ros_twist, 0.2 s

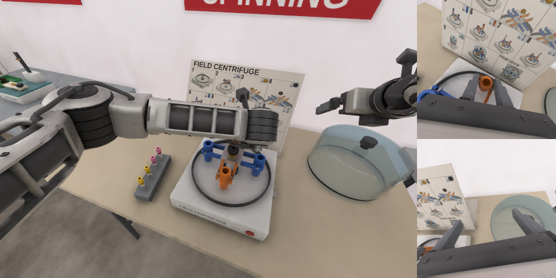R 483 -371 237, 70 -14 -70, -21 -98 0, 110. L 505 -107 152, 71 -3 -70, -5 -100 -1, 34. Base. Head -1 44. Camera 122 -2 491, 73 -2 -69, -2 -100 0

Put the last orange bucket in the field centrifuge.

right_twist: {linear: {x: 0.000, y: 0.000, z: 0.000}, angular: {x: 0.00, y: 0.00, z: 0.00}}
right_gripper: {position: 0.110}
left_twist: {linear: {x: 0.000, y: 0.000, z: 0.000}, angular: {x: 0.00, y: 0.00, z: 0.00}}
left_gripper: {position: 0.054}
cmd_vel: {linear: {x: 0.000, y: 0.000}, angular: {z: 0.00}}
head: {pan: 0.00, tilt: 0.00}
